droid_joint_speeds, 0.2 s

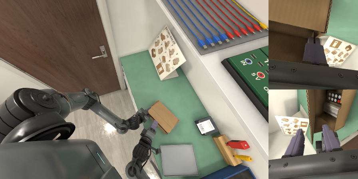R joints 12 22 -94 105 71 -40 -78, 338 7 214, 82 22 -53, -51 -14 -85, 44. L joints 15 24 -89 81 57 -39 47, 419 104 100, 83 0 -55, -3 100 -4, 2. Torso joints 741. Base. Camera 199 44 970, 26 29 -92, 75 -67 0

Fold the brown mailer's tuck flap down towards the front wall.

[-0.02, -0.04, 0.04, -0.01, -0.03, -0.01, -0.02, 0.53, 0.00, 0.03, 0.00, 0.01, -0.01, 0.01, 0.01, 1.00, 0.001, -0.001, 0.001, 0.00]
